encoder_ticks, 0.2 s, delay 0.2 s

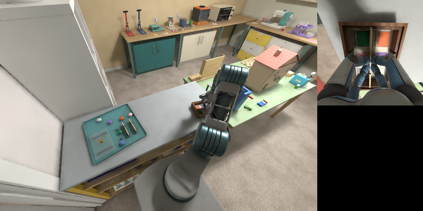R joints 69 -19 42 91 0 47 6, 405 -485 845, 0 0 -100, 56 -83 0, 6, tips 0 -11 156, 14 0 156, 0 13 156, -12 0 156. Torso joints 595. Base. Head -25 49. Camera 11 130 1564, 60 -28 -75, -43 -91 0
2829,1827,2529,3082,2048,2582,2122,6,0,-11,156,14,0,156,0,13,156,-12,0,156,595,0,0,2048,1762,2601

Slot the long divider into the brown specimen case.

2828,1829,2535,3081,2048,2577,2121,0,-1,7,145,-11,2,140,-4,-9,142,8,2,144,595,0,0,2048,1762,2601
